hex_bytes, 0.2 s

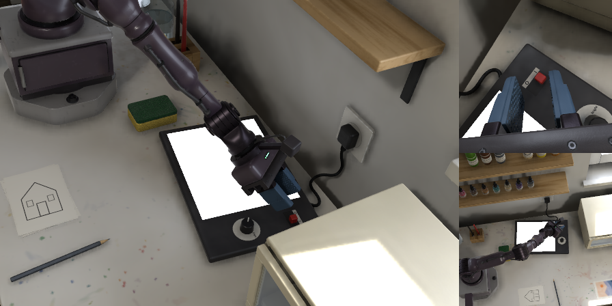R 166 710 632, 68 66 -32, -42 0 -91, 31. Camera 781, 6 70 72, 100 -9 0

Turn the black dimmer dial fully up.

7D48A977A9537F96D479D
